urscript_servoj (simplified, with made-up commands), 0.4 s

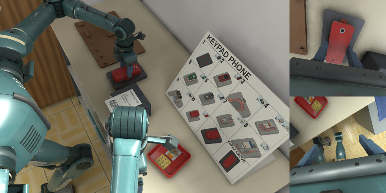R joints 94 45 -64 115 -74 115 -106, 374 -182 220, 0 0 -100, 0 -100 0, 110. L joints 84 63 -87 107 88 -90 61, 432 304 43, -3 0 -100, 30 -95 0, 49. Torso joints 255. Base. Camera 348 -430 841, 13 58 -80, 98 -21 0
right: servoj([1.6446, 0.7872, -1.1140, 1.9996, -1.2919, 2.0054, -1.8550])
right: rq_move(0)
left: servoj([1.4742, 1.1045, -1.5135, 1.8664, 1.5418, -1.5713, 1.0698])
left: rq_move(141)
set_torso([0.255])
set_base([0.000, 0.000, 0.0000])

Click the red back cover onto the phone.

left: servoj([1.4668, 1.1135, -1.5143, 1.8829, 1.5194, -1.5526, 1.0601])
left: rq_move(172)
set_base([0.000, 0.000, -0.0001])
